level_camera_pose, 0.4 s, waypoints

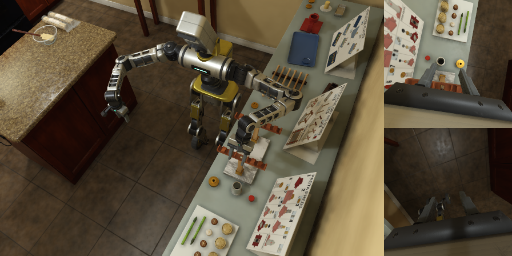R -536 1361 948, 0 100 0, -83 0 56, 55. L 91 1249 594, -21 91 -37, -86 0 51, 55. Base. Camera 1572, -8 84 53, 100 10 0
R366840487500600500417500556055 L523812398479591463414500551055 B500500500

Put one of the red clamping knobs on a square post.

L558821409491591459402500522055 B499500500
